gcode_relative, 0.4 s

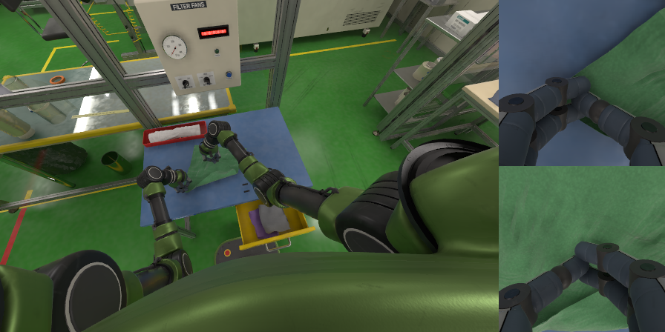R 587 68 845, 1 0 -100, 14 -99 0, 0, tips 0 -3 143, 12 3 146, -12 3 146. L 476 232 815, 0 0 -100, 42 -91 0, 0, tips 0 0 142, 12 -2 145, -12 -1 145. Base. Camera 95 -14 1646, 45 -11 -88, -23 -97 0

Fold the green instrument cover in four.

T1 G91 G1 X-22.1 Y18.3 Z-0.9 A-0.1 B0.0 C15.9 S0.0
